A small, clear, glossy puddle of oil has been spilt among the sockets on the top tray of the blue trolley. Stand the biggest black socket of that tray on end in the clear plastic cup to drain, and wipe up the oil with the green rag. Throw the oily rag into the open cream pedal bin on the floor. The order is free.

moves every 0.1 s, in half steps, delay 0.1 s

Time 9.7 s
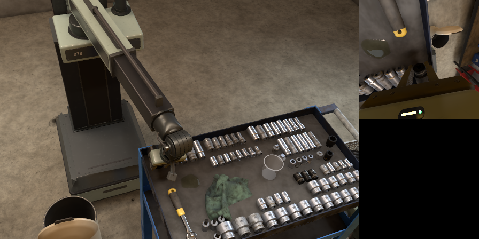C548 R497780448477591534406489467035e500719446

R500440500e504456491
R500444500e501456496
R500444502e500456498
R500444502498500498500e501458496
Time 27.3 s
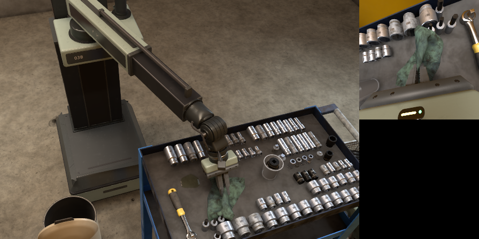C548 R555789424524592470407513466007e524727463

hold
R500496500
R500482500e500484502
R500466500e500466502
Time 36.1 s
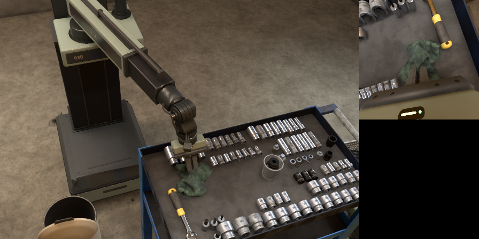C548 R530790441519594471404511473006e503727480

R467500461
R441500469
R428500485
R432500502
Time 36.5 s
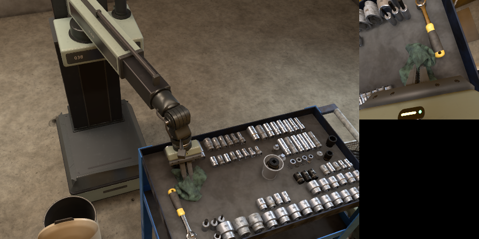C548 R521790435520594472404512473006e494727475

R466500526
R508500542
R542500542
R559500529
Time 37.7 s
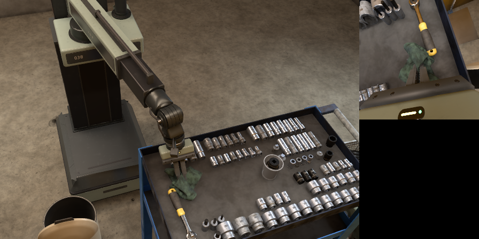C548 R516789437520594472404512473006e490727478

R508500542
R543500538
R565500524
R563500509
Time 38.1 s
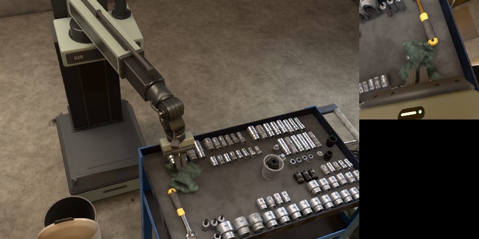C548 R523789445519594471404512473006e496727485

R530500484
R492500461
R459500461
R438500473
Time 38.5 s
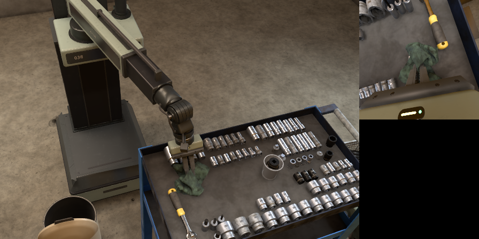C548 R524790440519594472404512473006e497727479

R428500491
R432500504
R456500507
R481500504
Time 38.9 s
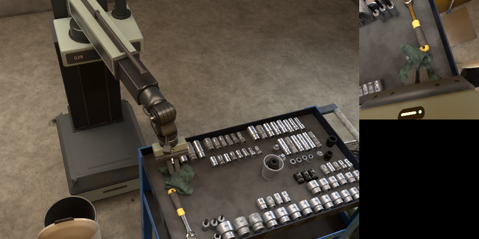C548 R512789439520594471404512473006e486727480

hold
hold
hold
R500492500e502492498
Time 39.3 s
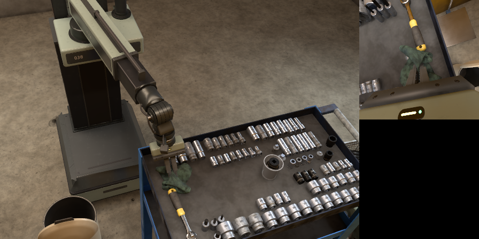C548 R511789439520594471404512473006e485727480

R500480500e502480498
R500466500e500466500
R500452500e497458504
R500442500e494454507
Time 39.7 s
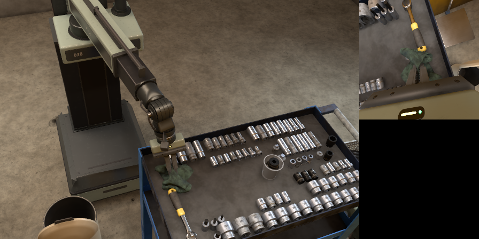C548 R511783439520594471404512473006e485720480

R500444500e497456505
R500444500e497456504
R500444500e498456502
R500444500e500456502
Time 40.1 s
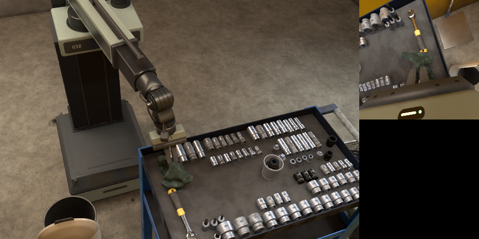C548 R511772439521593470404512473006e485710481

R500446500e500456500
R500448500e500456500
R500448500e500456500
R500450500e500456498
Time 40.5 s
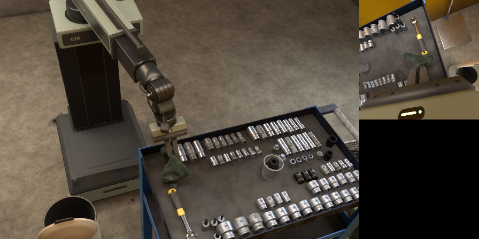C548 R511763439520593470404512473006e485700481

R500460500e504456493
R500474500e503472495
hold
hold
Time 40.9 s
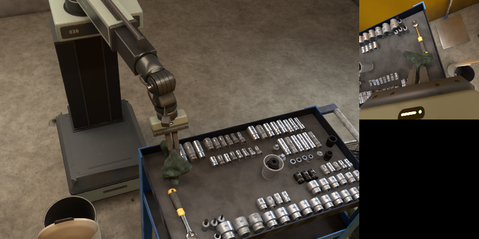C548 R511757439520594471404512473006e485694480

hold
hold
hold
hold
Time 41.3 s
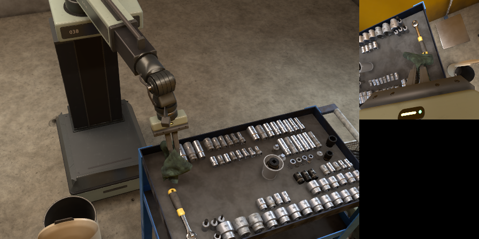C548 R511757439520594471404512473006e485694480

hold
hold
hold
hold
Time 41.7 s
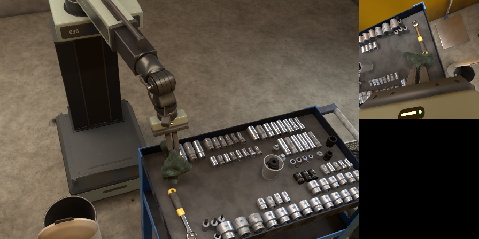C548 R511757439520594471404512473006e485694480

hold
hold
hold
hold
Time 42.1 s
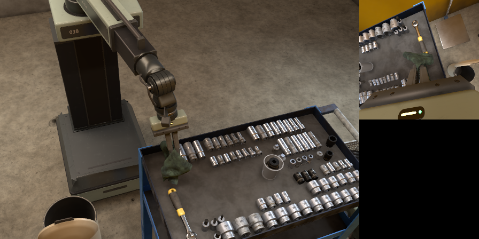C548 R511757439520594471404512473006e485694480

R476500505500502500500
R450500512500506500500
R423500519500510500500
R403500523502512500500
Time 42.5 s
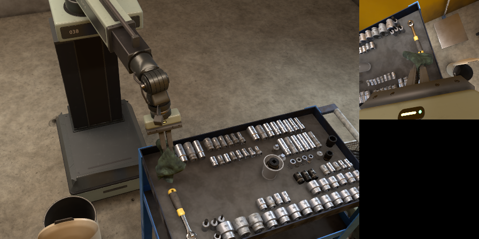C548 R501757441518594471403512477006e477694483

R394504527505514503500
R390508528509516506500
R390508526511516506500
R390508528511516506500
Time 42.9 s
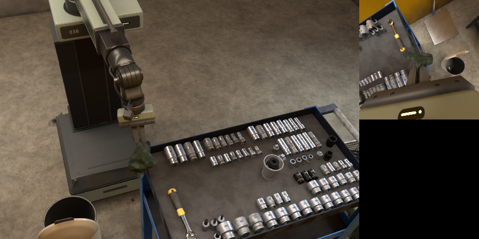C548 R478758447513596474401511489006e460694488

R390508528511518506500
R390508528513518507500
R392506527513518505500
R392506529513520505500
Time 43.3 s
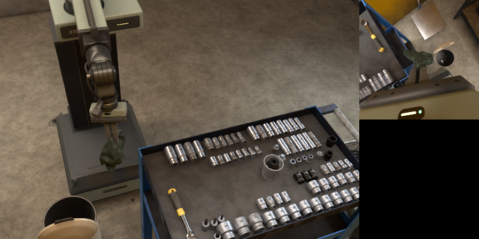C548 R454760453507598481400508502006e443694490

R392506529513520505500
R392506529511522504500
R390504528511522504500
R392502529513522505500
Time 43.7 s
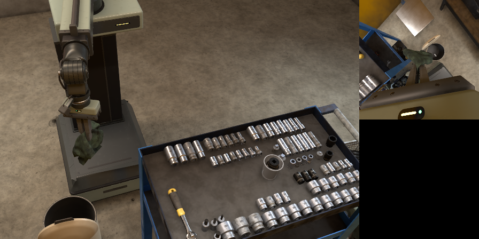C548 R431761459503599489402505518006e426694492

R392502527513522505500
R392502527514524503500
R396500527512524502490
R404500527512522502500
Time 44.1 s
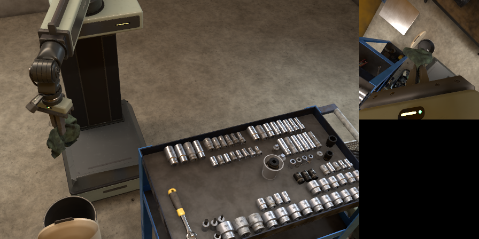C548 R408761465501600497406502535006e409694492

R422500521510516502500
R444500513508512502500
R472500506
R491500502
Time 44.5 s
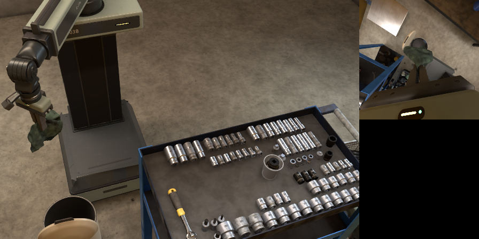C548 R396761469500600503410499544005e399694491

hold
R500500500500502500500
hold
hold
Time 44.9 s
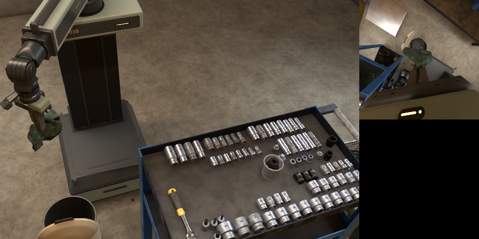C548 R395761469500600503410499544005e399694491

hold
hold
R500500498
hold
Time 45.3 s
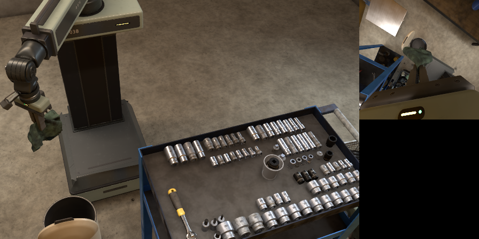C548 R396761469500600503410499544005e399694491

hold
hold
hold
hold
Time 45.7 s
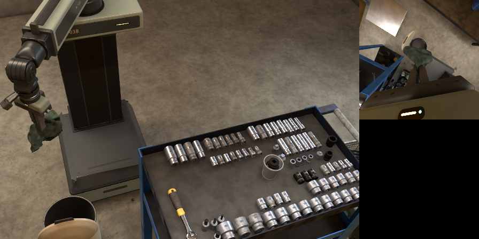C548 R396761468500600503410499544005e399694491

hold
hold
hold
hold
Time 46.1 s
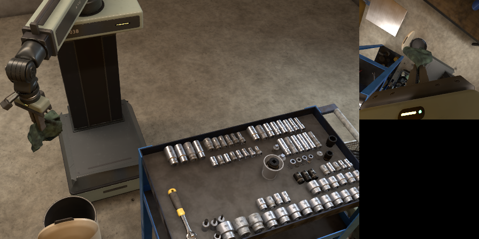C548 R396761468500600503410499544005e399694491

hold
hold
hold
hold
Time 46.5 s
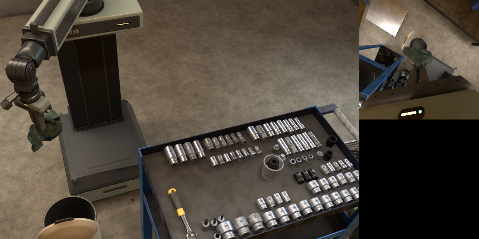C548 R396761468500600503410499544005e399694491

hold
R500506500
R500512500e500514498
R500520500e500520498
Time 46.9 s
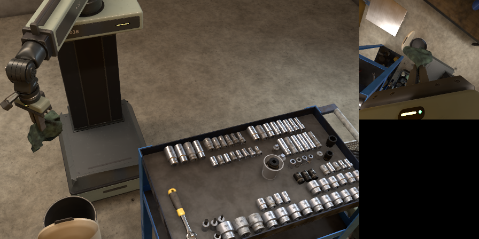C548 R396762468500600503410499544005e399695491

R500526500e500526498
R500532500e500534498
R500538500e500538500
R500546500e500542500
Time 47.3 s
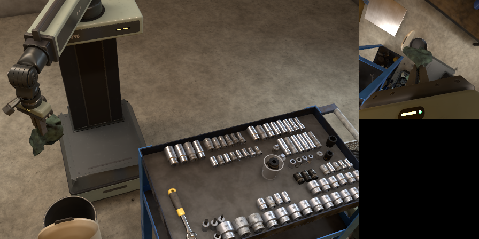C548 R396769468500600503410499544005e399702491

R500550500e500544500
R500556500e500544500
R500558500e500544500
R500558500e500544500
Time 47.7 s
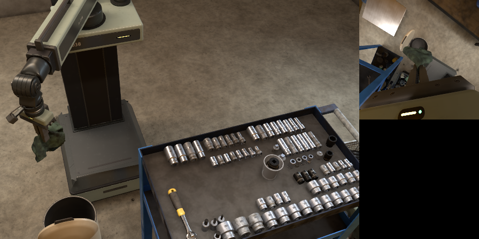C548 R396779468500600503410499544005e399712491

R500556500e500544500
R500556500e500544500
R500556500e500544500
R500556500e500544500
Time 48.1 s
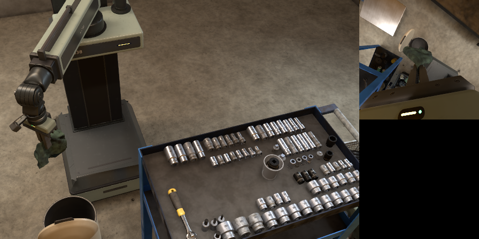C548 R396789468500600503410499544005e399722491

R500558500e500544500
R500558500e500544500
R500554500e500544500
R500556500e500544500
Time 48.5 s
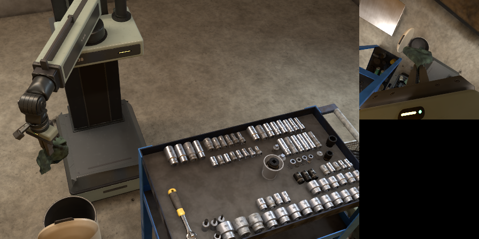C548 R396799468500600503410499544005e399732491

R500556500e500544500
R500556500e500544500
R500558500e500544500
R500558500e500544500
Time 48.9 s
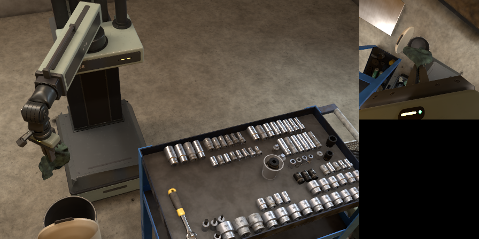C548 R396809468500600503410499544005e399742491

R500556500e500544500
R500556500e500544500
R500556500e500544500
R500556500e500544500
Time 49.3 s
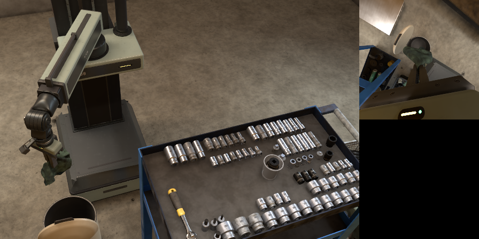C548 R396819468500600503410499544005e399752491

R500556500e500544500
R500556500e500544500
R500558500e500544500
R500556500e500544500
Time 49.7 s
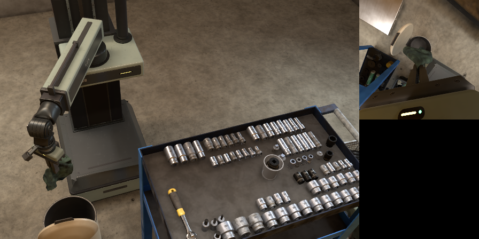C548 R396829468500600503410499544005e399762491

R500556500e500544500
R500558500e500544500
R500556500e500544500
R500556500e500544500
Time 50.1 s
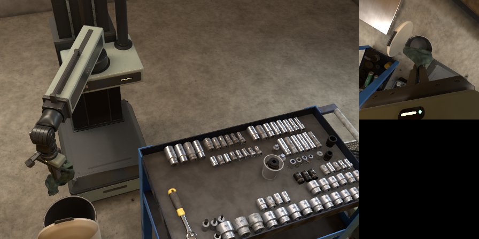C548 R396839468500600503410499544005e399772491

R500556500e500544500
R500556500e500544500
R500556500e500544500
R500554500e500544500
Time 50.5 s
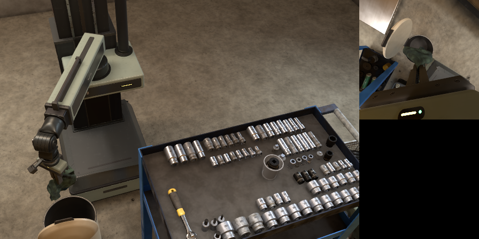C548 R396849468500600503410499544005e399782491

R500550500e500544500
R500540502e500542500
R500530502e500532500
R500520500e500520498
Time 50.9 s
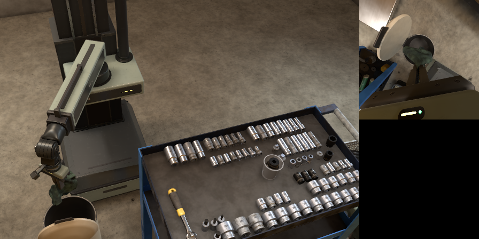C548 R396858469500600503410499544005e399791491

R500512500e498512498
R500504500
hold
hold
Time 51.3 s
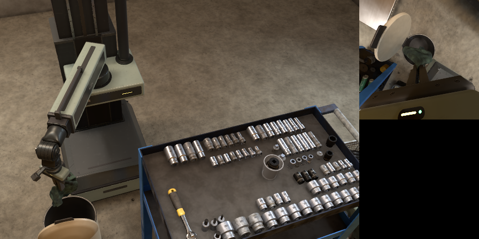C548 R396860468500600503410499544005e399793491

hold
hold
hold
hold
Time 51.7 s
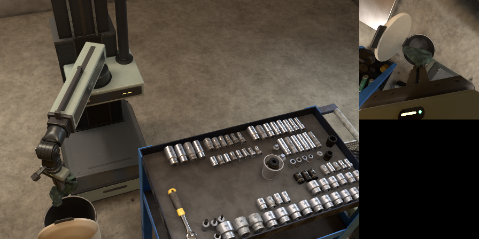C548 R396860468500600503410499544005e399793491

hold
R500500500500500500540
R500500500500500500540
R500500500500500500540
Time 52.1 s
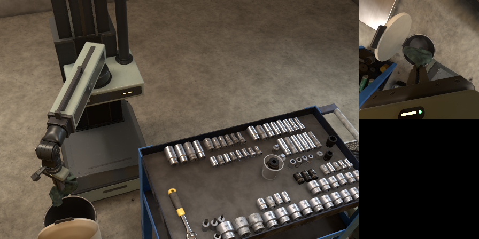C548 R396860468500600503410499544005e399793491

R500500500500500500540
R500500500500500500540
R500500500500500500540
R500500500500500500527
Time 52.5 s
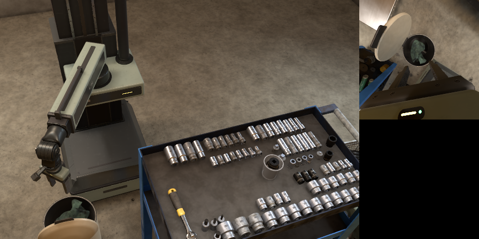C548 R396860468500600503410499544085e399793491

hold
hold
hold
hold
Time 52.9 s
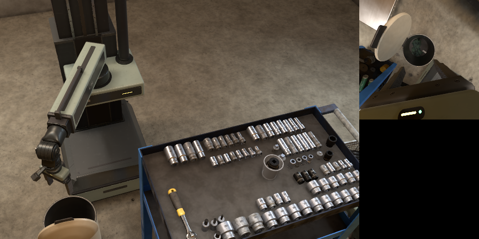C548 R396860468500600503410499544090e399793491

R500494500
R500482500e500482498
R500466500e500468498
R500452500e500458498
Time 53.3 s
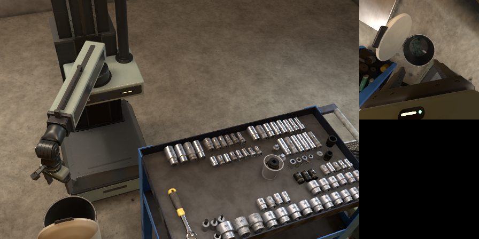C548 R396856468500600503410499544090e399789491

R500446500e498454498
R500448500e498456498
R500456500e500456500
R500470500e500470500
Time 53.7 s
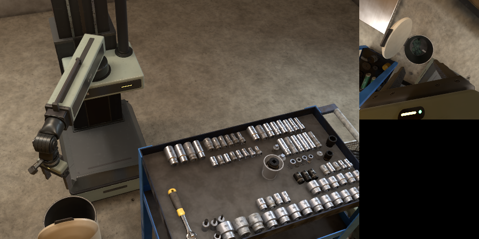C548 R396846468500600503410499544090e399779491

hold
hold
hold
hold
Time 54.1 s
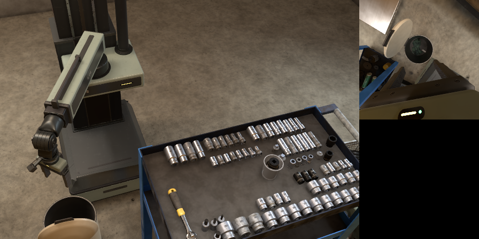C548 R396845468500600503410499544090e399777491

hold
hold
hold
hold
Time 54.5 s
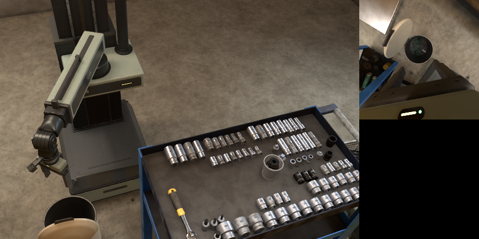C548 R396845468500600503410499544090e399778491

hold
hold
hold
hold
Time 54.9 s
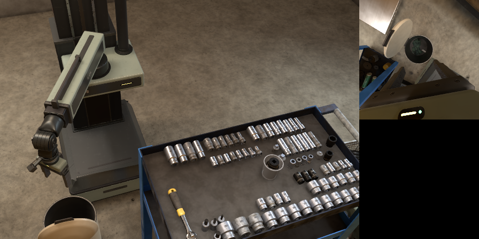C548 R396845468500600503410499544090e399777491

hold
hold
hold
hold
